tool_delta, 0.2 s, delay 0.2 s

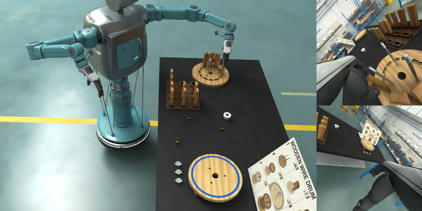R -312 1054 1213, 0 100 0, 69 0 -72, 96, tips 15 -12 123, 21 106 124, 4 106 125. L 473 1175 1666, 1 100 0, 8 0 100, 29, tips 15 -17 124, 15 -76 125, 6 -44 69. Base. Camera 2157, 2 69 72, 100 -2 0

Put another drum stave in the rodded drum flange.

R500500500 L500500488500500500501t500501500i501499500m500500505 B500500500
